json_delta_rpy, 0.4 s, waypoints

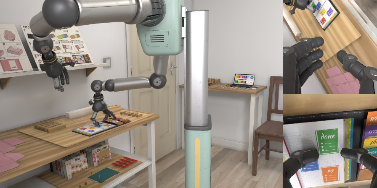R 472 -236 824, 0 -9 -100, -43 -90 9, 33, tips 0 -26 129, 23 101 131, 0 24 131, -23 100 131. L 490 154 1120, 7 -61 -79, -23 76 -60, 22, tips 0 21 145, 23 -19 146, 0 -19 146, -23 -19 147. Base. Camera -152 1266 1300, 23 -95 -19, -97 -23 -3

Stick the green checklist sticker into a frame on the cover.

{"right": {"position": {"x": -0.1, "y": -1.6, "z": 4.9}, "grip": 0.27, "thumb": {"thumb_x": 0.0, "thumb_y": -1.1, "thumb_z": 0.2}, "index": {"index_x": 0.0, "index_y": 1.8, "index_z": -1.8}, "middle": {"middle_x": 0.0, "middle_y": 0.7, "middle_z": -0.1}, "ring": {"ring_x": 0.0, "ring_y": 2.0, "ring_z": -1.9}}, "left": {"position": {"x": -0.1, "y": 0.1, "z": 0.0}, "thumb": {"thumb_x": 0.0, "thumb_y": -0.5, "thumb_z": -0.1}, "index": {"index_x": 0.0, "index_y": -0.1, "index_z": -0.1}, "middle": {"middle_x": 0.0, "middle_y": -0.5, "middle_z": 0.1}, "ring": {"ring_x": 0.0, "ring_y": 0.1, "ring_z": 0.0}}, "base": {"forward": 0.1, "left": -0.1, "turn_left": 0.0}}
